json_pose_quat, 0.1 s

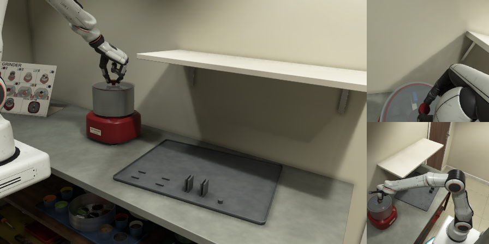R 709 167 1077, 14 23 -96, 82 -57 -2, 9, tips 22 45 176, 22 88 177, 9 64 89, -14 60 79, -31 59 72. Base. Camera -279 -826 1355, 81 49 -32, 54 -84 5
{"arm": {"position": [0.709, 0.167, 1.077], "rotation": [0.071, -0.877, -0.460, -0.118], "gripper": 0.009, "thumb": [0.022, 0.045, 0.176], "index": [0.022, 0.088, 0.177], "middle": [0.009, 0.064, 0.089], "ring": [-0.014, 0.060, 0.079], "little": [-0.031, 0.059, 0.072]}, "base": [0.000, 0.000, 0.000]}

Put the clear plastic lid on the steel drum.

{"arm": {"position": [0.709, 0.167, 1.072], "gripper": 0.000, "thumb": [0.023, 0.058, 0.173], "index": [0.024, 0.077, 0.174], "middle": [0.009, 0.063, 0.090], "ring": [-0.014, 0.060, 0.080], "little": [-0.030, 0.059, 0.072]}}
